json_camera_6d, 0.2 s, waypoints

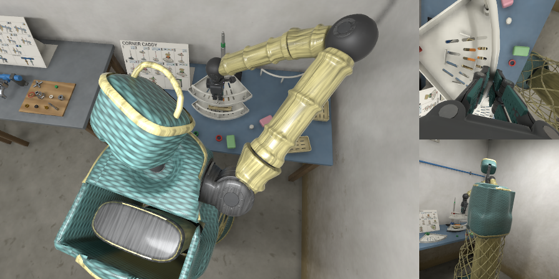R 42 -222 1146, 7 30 95, -14 95 -29, 11. Base. Camera 1297, -6 -35 -94
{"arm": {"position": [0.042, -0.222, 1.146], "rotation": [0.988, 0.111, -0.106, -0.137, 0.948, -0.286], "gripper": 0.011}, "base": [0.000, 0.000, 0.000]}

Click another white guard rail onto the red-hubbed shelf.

{"arm": {"position": [0.042, -0.220, 1.151], "rotation": [0.988, 0.111, -0.106, -0.137, 0.949, -0.285], "gripper": 0.000}, "base": [0.000, 0.000, 0.000]}
